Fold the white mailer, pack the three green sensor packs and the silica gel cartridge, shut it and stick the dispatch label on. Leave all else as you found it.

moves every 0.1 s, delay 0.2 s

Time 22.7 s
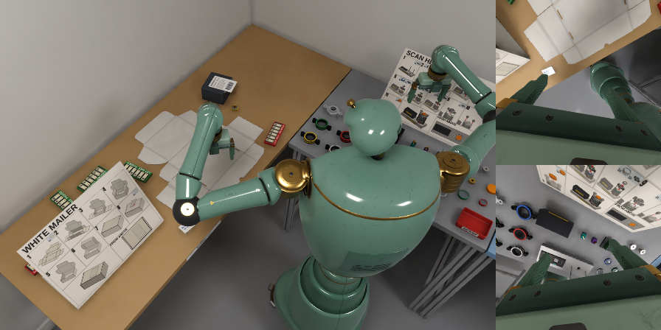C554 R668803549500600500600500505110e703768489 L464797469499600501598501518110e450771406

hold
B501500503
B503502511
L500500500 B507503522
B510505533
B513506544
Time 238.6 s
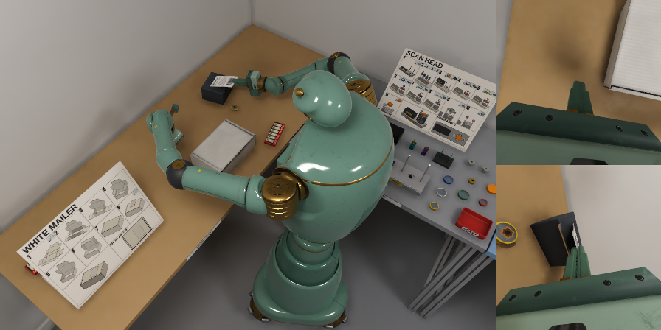C554 R478831613410525536477403509000e588775580 L423830525508591540577520439000e443767435

R505473470496502493500
R492487459498504495500
R483497453499505496500
R480500451499505497500e466496500
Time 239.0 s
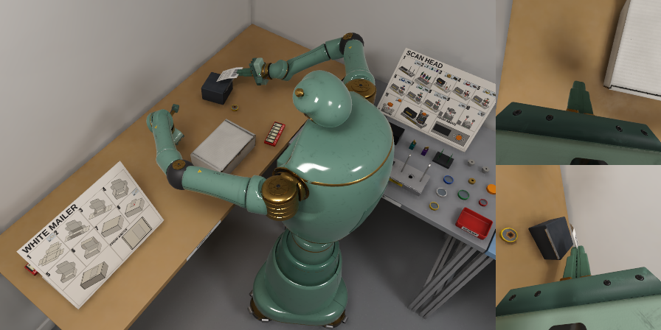C554 R482816603414537536467407515000e591759582 L423830525508591540577520439000e443767435

R479500451499505499500e462500498
R480499452500505499500e461504496
R480501452500505499500e458508493
R480502452500505499500e456510490
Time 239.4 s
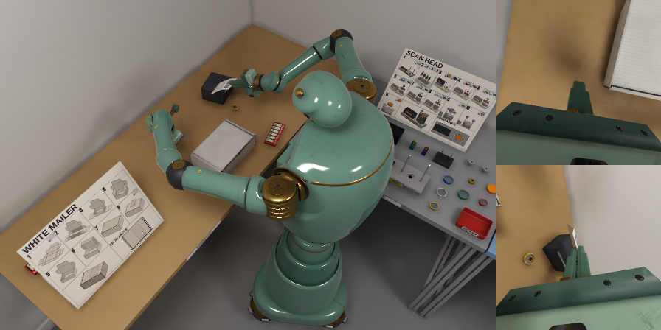C554 R473816583418540542465408519000e576759582 L423830525508591540577520439000e443767435

R479503451499505499500
R480504452499505498500
R480506452499505498500
R480507454500505499500e456518474
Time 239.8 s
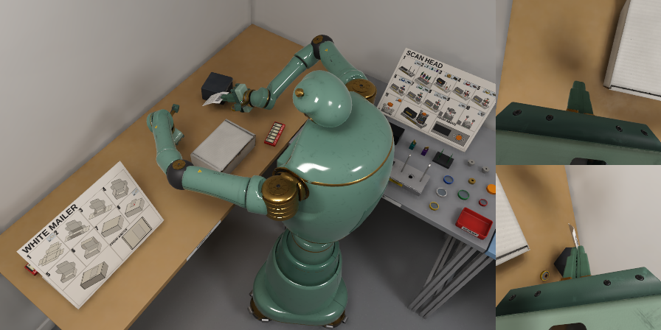C554 R464817563422542547465409522000e557765576 L423830525508591540577520439000e443767435

R482506459500504499500e462516474
R486504466500503499500e470514477
R493502480500502500500e484508487
R498501492e493503494
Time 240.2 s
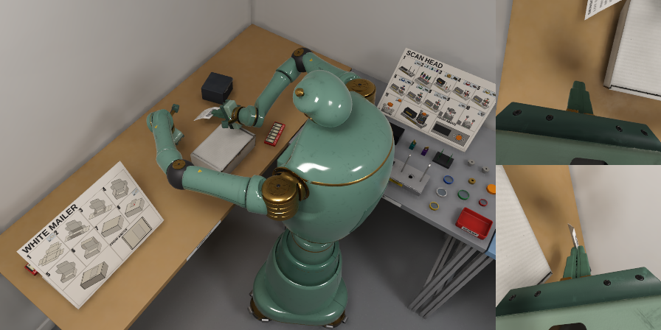C554 R456820546427544552464410525000e542772566 L423830525508591540577520439000e443767435

Re499500499
hold
R500499500 B499500500
B491500500
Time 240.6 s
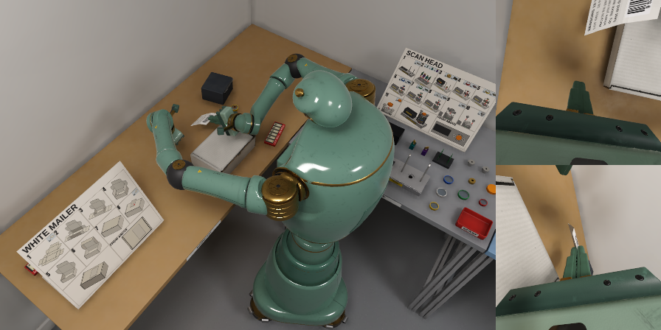C554 R455821542427544553465410526000e540773565 L423830525508591540577520439000e443767435

B476500500
B461500500
B452500501
B452500501
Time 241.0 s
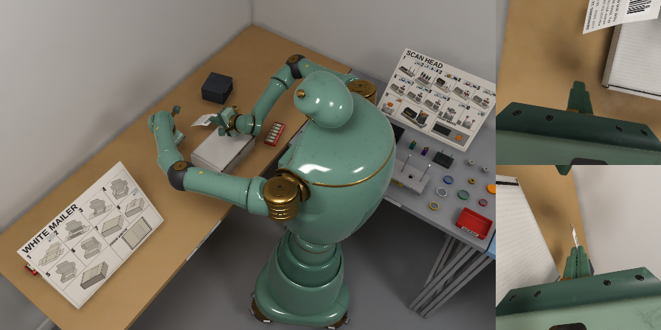C554 R459821539427544552464410526000e547773560 L427831522509591540577519439000e450767429

B461500500
B476500500
hold
hold
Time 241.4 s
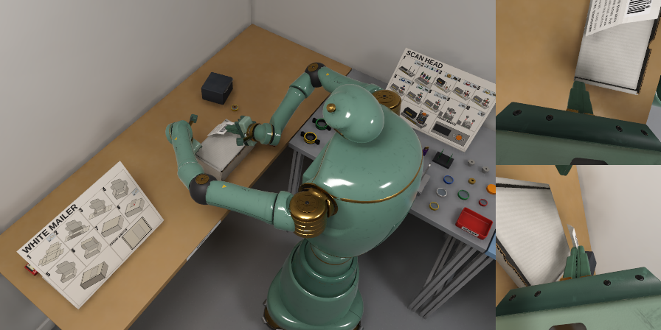C554 R475820527427543553465410526000e560773550 L443829510508591541577520440000e463767420

hold
hold
hold
R502510499 L507500510501493497500
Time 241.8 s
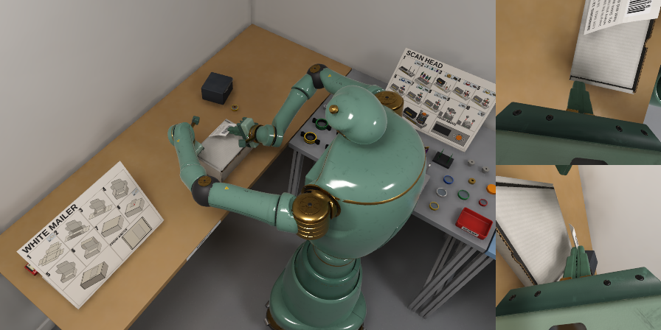C554 R475821527427544552465410526000e560773550 L443830510508591540577520440000e464767420

R502522500500501500500 L512502520502487494500
R504524499 L516502526503484493500
R505519497 L516500526503483493500
R507518494 L516500525503483492500
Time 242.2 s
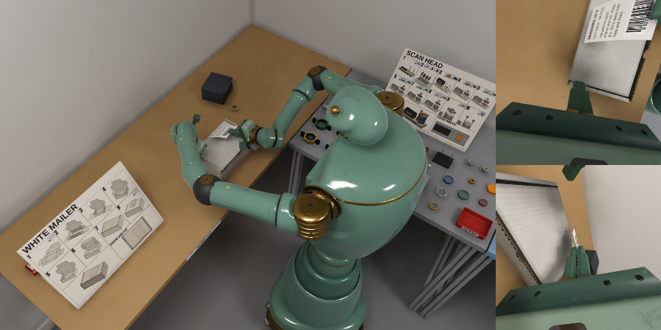C554 R476826527427544553465410526000e560777549 L447830515508590543585516450000e465768424

R508521494e500511496 L516501525503483492500
R508522495e500510495 L517502527504483493500
R505519496 L518502529504484494500
R503512497 L521506531504487495500
